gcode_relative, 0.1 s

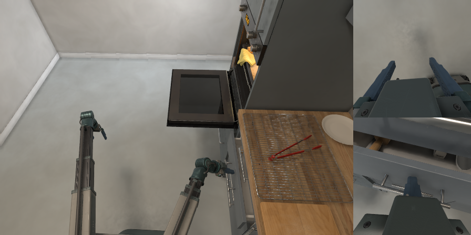R 507 -507 688, 15 -75 -65, -98 -20 0, 0. L 767 372 603, 1 0 -100, -1 -100 0, 80. Camera -52 -231 1854, 63 4 -77, 5 -100 -1

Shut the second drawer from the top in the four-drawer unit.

T1 G91 G1 X-0.8 Y-8.6 Z0.0
